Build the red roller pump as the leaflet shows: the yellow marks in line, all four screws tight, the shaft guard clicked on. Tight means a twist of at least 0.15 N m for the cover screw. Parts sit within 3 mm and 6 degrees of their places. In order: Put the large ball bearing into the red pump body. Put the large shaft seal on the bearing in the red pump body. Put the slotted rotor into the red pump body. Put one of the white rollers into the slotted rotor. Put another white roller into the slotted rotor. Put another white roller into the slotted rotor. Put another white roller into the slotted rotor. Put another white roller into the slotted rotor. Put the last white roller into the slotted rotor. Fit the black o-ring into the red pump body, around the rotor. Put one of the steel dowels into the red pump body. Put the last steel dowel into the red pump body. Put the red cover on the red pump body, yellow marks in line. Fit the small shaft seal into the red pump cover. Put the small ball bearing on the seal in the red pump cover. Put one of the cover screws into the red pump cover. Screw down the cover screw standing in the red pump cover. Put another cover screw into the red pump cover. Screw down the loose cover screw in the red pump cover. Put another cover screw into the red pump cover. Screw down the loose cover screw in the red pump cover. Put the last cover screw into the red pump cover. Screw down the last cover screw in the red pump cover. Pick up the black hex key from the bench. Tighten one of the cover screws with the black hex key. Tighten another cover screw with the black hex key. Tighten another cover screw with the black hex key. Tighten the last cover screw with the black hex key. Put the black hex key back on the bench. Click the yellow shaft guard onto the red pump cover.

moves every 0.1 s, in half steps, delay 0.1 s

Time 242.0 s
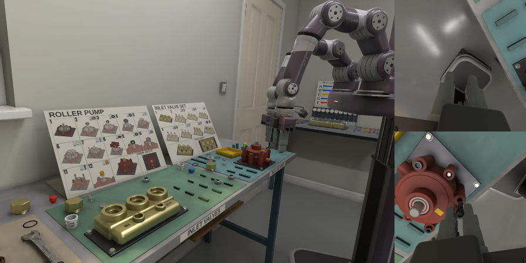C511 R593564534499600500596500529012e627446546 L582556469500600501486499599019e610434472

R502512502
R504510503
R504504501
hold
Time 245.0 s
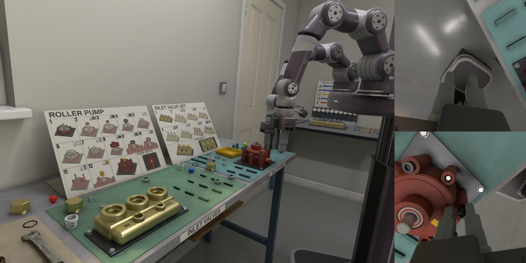C511 R593572532499600500596501529017e625454545 L582556469500600500486500599019e610434472

R511498528
R495498552
R487500542
R484500513
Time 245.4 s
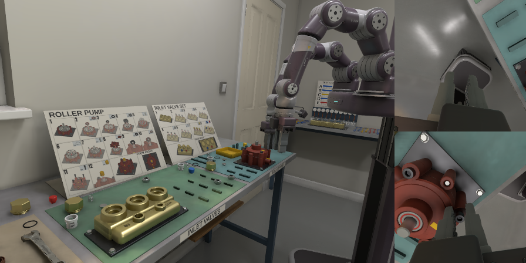C511 R592572536498600500596502530017e625453547 L581556469500600501486499599019e610434472

R494498475
R510496451
R521496461
R522496492
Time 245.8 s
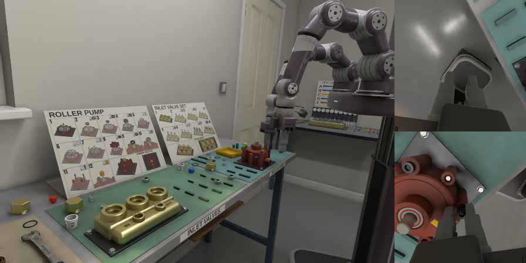C511 R592572533500600500596500529017e625454545 L582556469500600500486500599019e610434472

R511500528
R495500552
R487500542
R484498511
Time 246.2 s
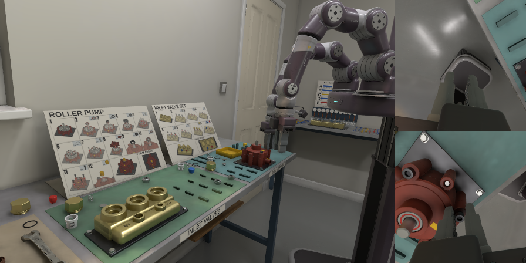C511 R593572535498600500596502530017e625453547 L581556468500600501486499599019e610434472

R494498473
R510498451
R520496463
R522496492
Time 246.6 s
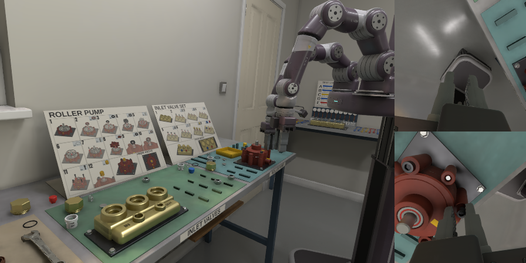C511 R593572532499600500596501529017e625455545 L582556469500600501486499599019e610434472

R511498528
R495500552
R487500542
R484500511
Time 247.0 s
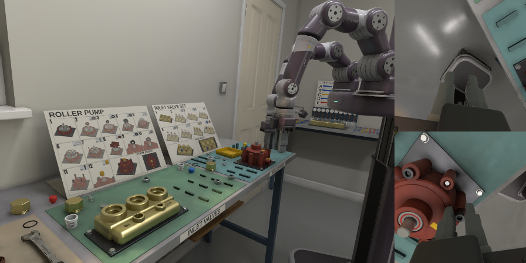C511 R593572535498600500596502530017e625453547 L581556468500600501486499599019e610434472

R494498475
R510498451
R520498463
R522498492
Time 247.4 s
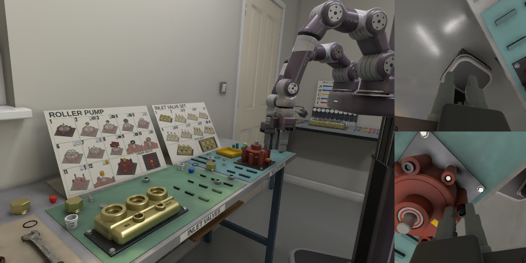C511 R593572532499600501596500529017e625454545 L582556469500600500486500599019e610434472

R511498528
R496498550
R487500540
R484500511
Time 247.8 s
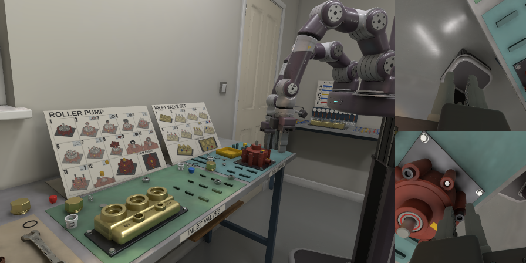C511 R592572536498600500596502529017e625453547 L581556469500600501486499599019e610434472

R494498475
R510496451
R519496463
R522498492
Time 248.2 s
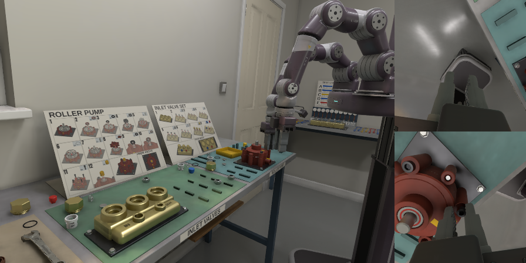C511 R593572532499600500596501529017e625454545 L582556469500600501486499599019e610434472

R511500530
R495498552
R487498542
R484498511
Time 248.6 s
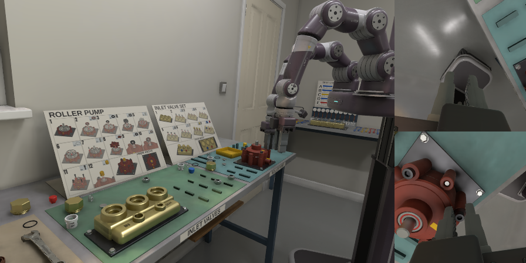C511 R593572535498600500596502530017e625453547 L581556468500600501486499599019e610434472

R494498473
R510498451
R519498463
R522498492
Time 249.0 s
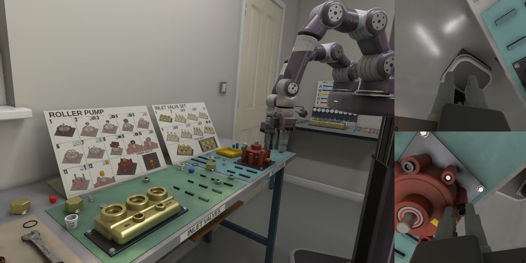C511 R593572532500600501596500529017e625454545 L582556469500600501486499599019e610434472

R511498528
R495498552
R487498542
R484498511
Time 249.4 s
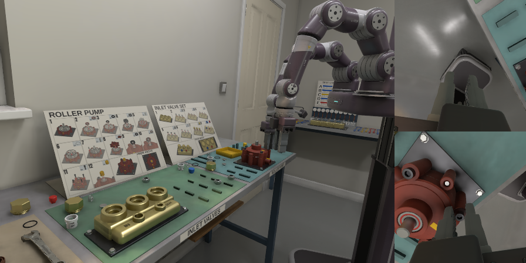C511 R592572537498600500596502529017e625453547 L581556469500600501486499599019e610434472

R494498475
R510498451
R521498461
R522498492
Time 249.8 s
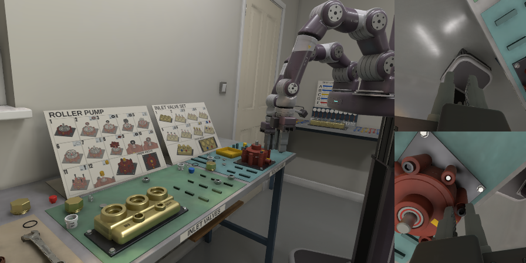C511 R593572532499600501596500529017e625454545 L582556469500600501486499599019e610434472

R511500530
R495498552
R485500540
R482498511
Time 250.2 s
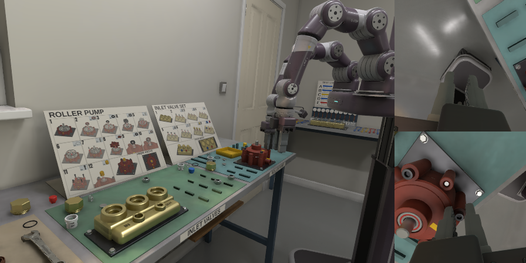C511 R592572536498600500596502529017e625453547 L581556469500600501486499599019e610434472

R493498479
R507498461
R511496469
R510496490
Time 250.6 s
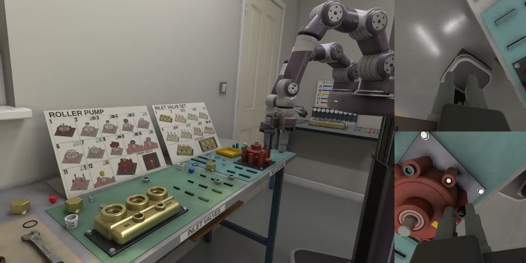C511 R593572533499600500596500529017e625455545 L582556469500600501486499599019e610434472

R508498501
hold
hold
hold
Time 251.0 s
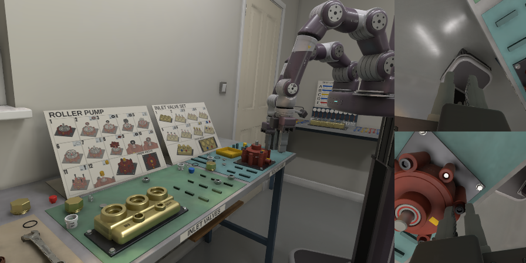C511 R593572532499600500596501529016e626454545 L581556469500600501486499599019e610434472

R502484500500496500500 L505498493500498500500
R502472502500488500500 L505498481500494500500
R506462511500466500500 L510498465500488500500
R509462520500444500506 L511498457500484500500
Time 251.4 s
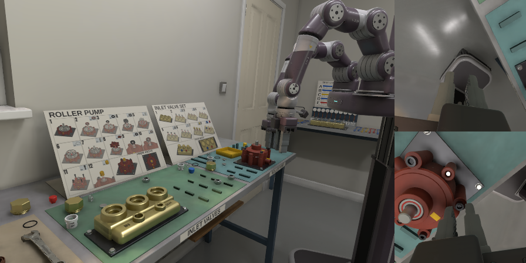C511 R593569533499600500593501535016e626451545 L582556466500600501483499599019e610434471

R512472524500432500500 L510498463500486500500
R514488527500430500500 L506498475500490500500
R516498535502428500500 L504498487
R517504543502428500500
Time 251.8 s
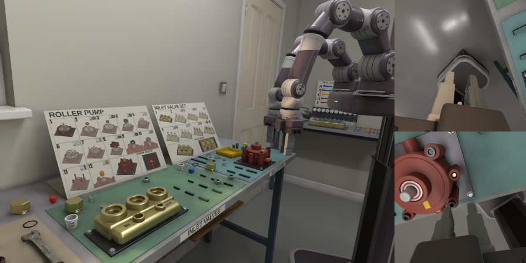C511 R596564538499600499566502575022e628445548 L583556459500600501474499597019e611434465

R521504546502428498500
R522506548502430498500
R524506549500430500500
R522504548500428500500
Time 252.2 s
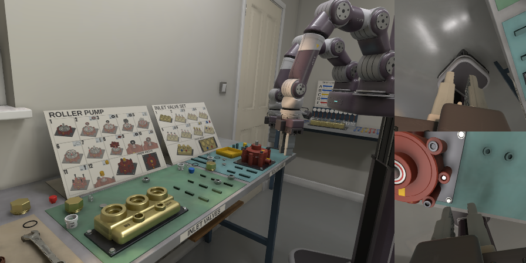C511 R600566547500600499520501598022e627444554 L583556459500600501474499597019e611435465

R522504550502428500500
R522506550502428500500
R522506548502428500500e491498531 Le502500500
R522504548502428500500
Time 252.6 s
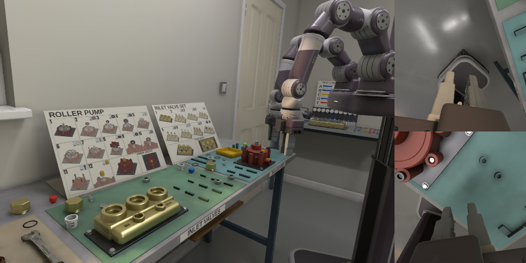C511 R604567557500600499469501595022e627444560 L583556459500600501474499597019e611435465

R520506548502428500500
R522506548502428500500 L504498503
R522504548502430500500
R522504550502430500500
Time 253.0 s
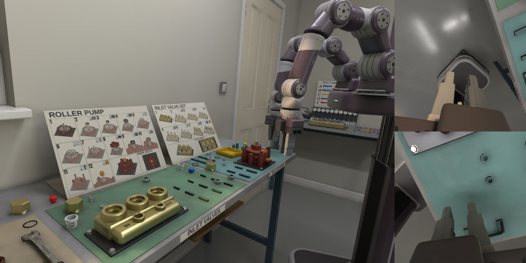C511 R608568567500600499426501567022e626443567 L583556459500600501474499597019e611435465

R522506550500428500500
R522506548500428500500
R522506548502428500500
R522504548502428500500
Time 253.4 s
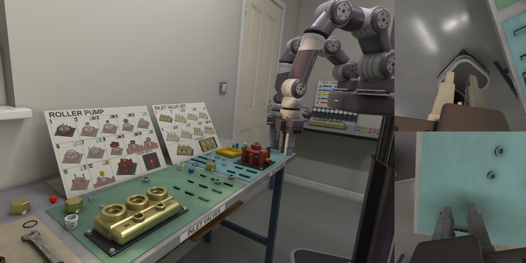C511 R612570576501600499404501528022e627444575 L583556459500600501474499597019e611435465

R522504548502428500500
R522506550502428500500
R522506550500428500500
R520506548500430500500
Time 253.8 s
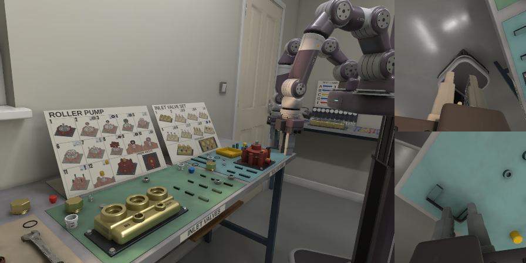C511 R617571587501600500405501470022e628445583 L583556459500600501474499597019e611435465

R518504548500432500500
R517504545500434500500
R514502535502450500500
R510500524502468500500
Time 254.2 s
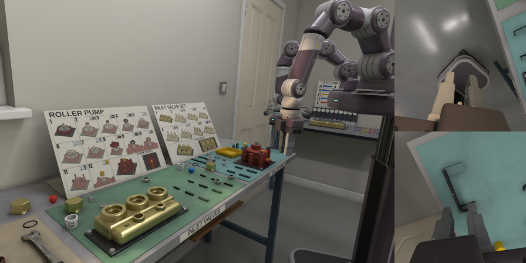C511 R621573596501600500430500428022e628446593 L583556459500600501474499597019e611435465

R506498511502484500500
R502498502500494500500
hold
hold
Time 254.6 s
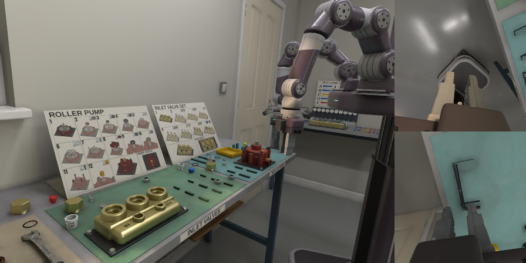C511 R621573598500600500438500421022e630446595 L583556459500600501474499597019e611435465

hold
hold
hold
L504498501
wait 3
R504510501
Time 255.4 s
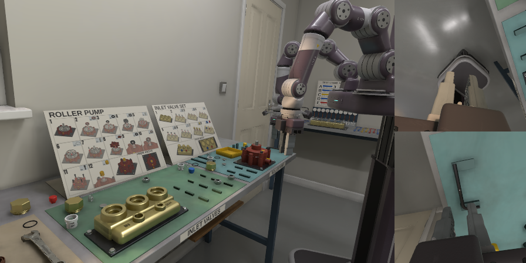C511 R621573598500600500438500421022e630446595 L583556459500600501474499597019e611434465

R504524501
R502542500
R500556500
R500556500
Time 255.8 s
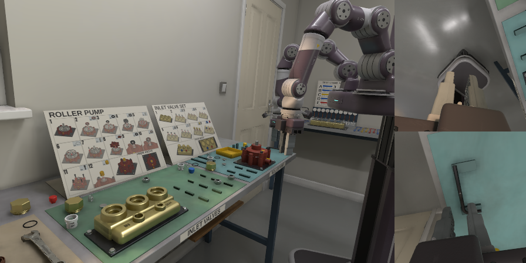C511 R621576598501600500438500422022e630451595 L584556459500600501474499597019e611434465

R502546500500500502500
R502532500
R502524500
hold
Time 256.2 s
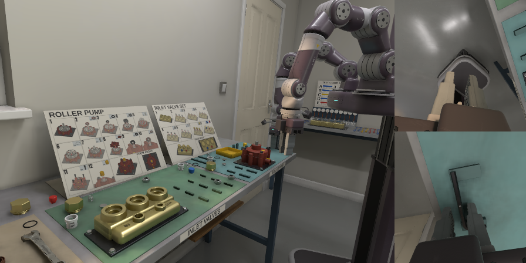C511 R621588598500600500438500421022e629461595 L583556459500600501474499597019e611434465

R502504500
hold
hold
R502498500500500500478
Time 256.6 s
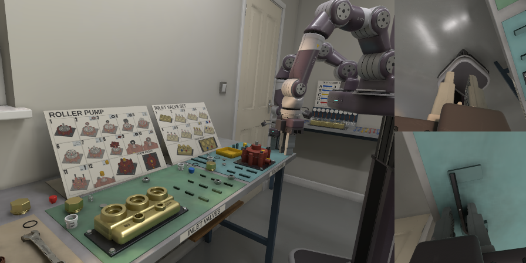C511 R621590598500600500438500421022e630463595 L583556459500600501474499597019e611434465

hold
hold
hold
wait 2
R502488500500506500500
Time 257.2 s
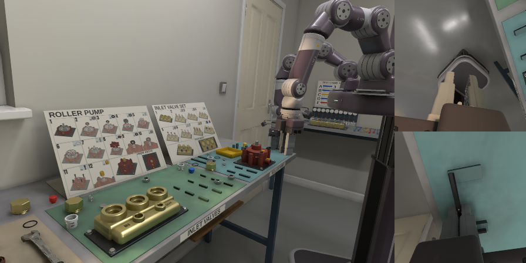C511 R621590598500600500438500421006e629463595 L583556459500600501474499597019e611434465

R502476500500516500500
R502464500500536500500
R502456500500552500500
R502450498500562500500
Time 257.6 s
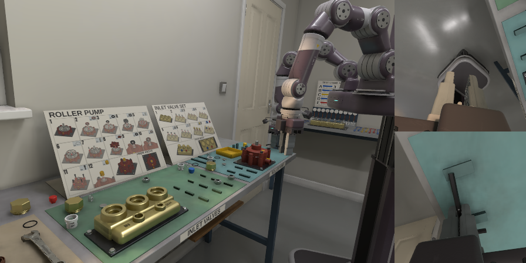C511 R621584598500600500425500434006e630459595 L583556459500600501474499597019e611434465

R501450496500566500500
R493452491500568500500
R489458484498568500500
R483470481498568500500
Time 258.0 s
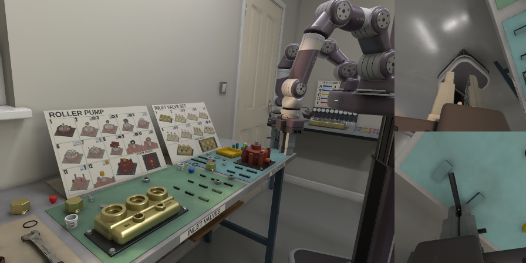C511 R620574597500600501403500476006e630449593 L584556459500600501474499597019e611434465

R483482479498568500500
R478488476498566500500
R472490473500566500500
R467492468500568500500
